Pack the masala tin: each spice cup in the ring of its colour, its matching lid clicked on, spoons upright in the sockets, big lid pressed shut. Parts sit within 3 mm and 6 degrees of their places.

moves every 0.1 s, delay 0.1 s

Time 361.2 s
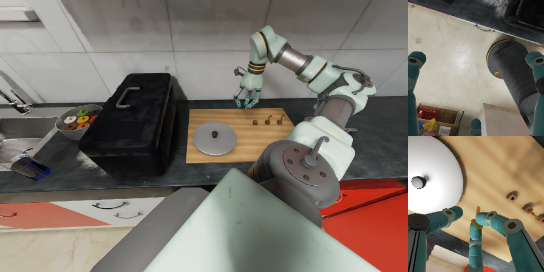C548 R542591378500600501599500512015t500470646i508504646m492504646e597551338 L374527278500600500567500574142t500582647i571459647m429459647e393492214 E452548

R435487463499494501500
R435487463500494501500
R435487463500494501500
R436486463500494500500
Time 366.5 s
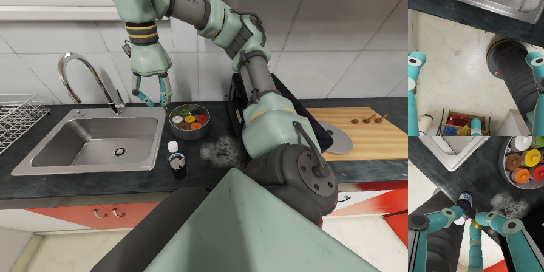C548 R468558337500600500593500538015t500470646i508504646m492504646e529526361 L375527278500600500567500574142t500582647i571459647m429459647e395492213 E452548

hold
hold
hold
hold
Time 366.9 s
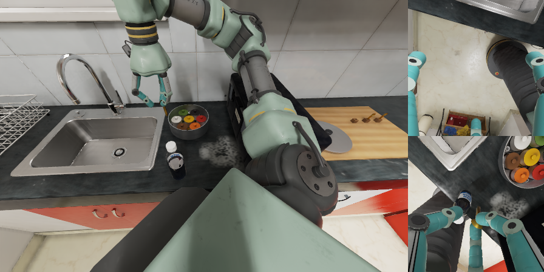C548 R467558338500600500593500538015t500470646i508504646m492504646e527526361 L375527278500600500567500574142t500582647i571459647m429459647e394492214 E452548

hold
hold
hold
hold
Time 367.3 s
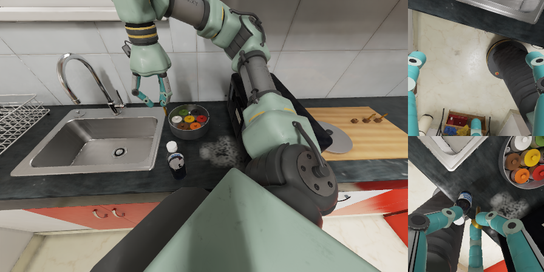C548 R467558338500600500593500538015t500470646i508504646m492504646e528526361 L375527278500600500567500574142t500582647i571459647m429459647e394492214 E452548

hold
R499509504500499500500
R498521509500498500500
R498536517500496500500
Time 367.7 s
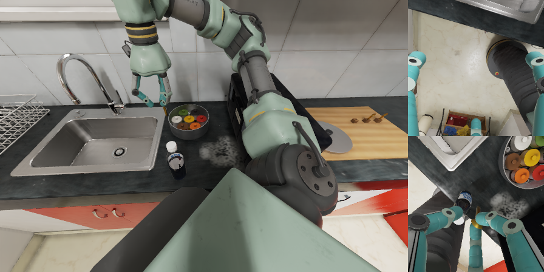C548 R467559338500600500592500538015t500470646i508504646m492504646e528528361 L375527278500600500567500574142t500582647i571459647m429459647e394492214 E452548

R497547524500495500500
R496552530500495500500
R494553535500495500500
R493550541500494500500
